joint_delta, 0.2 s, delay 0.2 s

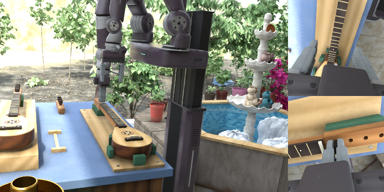R joints -26 35 51 100 2 -6 26, 292 -76 93, 0 0 -100, -3 -100 0, 8. L joints -19 20 26 128 0 7 -73, 304 105 231, 0 0 -100, -100 3 0, 70. Torso joints 880. Base. Camera 663 1275 445, -39 -89 -22, -92 39 8

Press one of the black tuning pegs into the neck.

R499498501503502498499513 L500497499502500502501500 B500500500
